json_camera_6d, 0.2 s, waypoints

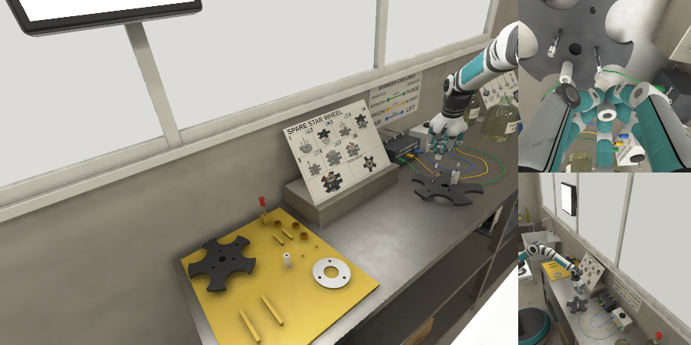R 662 -87 930, 23 71 67, 11 -70 70, 14, tips 0 -14 147, 15 -5 146, 9 13 147, -9 12 147, -14 -4 147. Base. Camera 1489, -16 -86 -48
{"arm": {"position": [0.662, -0.087, 0.930], "rotation": [-0.967, 0.084, 0.239, 0.112, -0.701, 0.704], "gripper": 0.014, "thumb": [0.000, -0.014, 0.147], "index": [0.015, -0.005, 0.146], "middle": [0.009, 0.013, 0.147], "ring": [-0.009, 0.012, 0.147], "little": [-0.014, -0.004, 0.147]}, "base": [0.000, 0.000, 0.000]}

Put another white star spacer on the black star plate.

{"arm": {"position": [0.663, -0.085, 0.930], "rotation": [-0.968, 0.084, 0.238, 0.113, -0.701, 0.704], "gripper": 0.000, "thumb": [0.000, -0.002, 0.140], "index": [0.000, -0.002, 0.137], "middle": [-0.002, 0.001, 0.138], "ring": [0.001, -0.001, 0.137], "little": [0.001, 0.002, 0.138]}, "base": [0.000, 0.000, 0.000]}
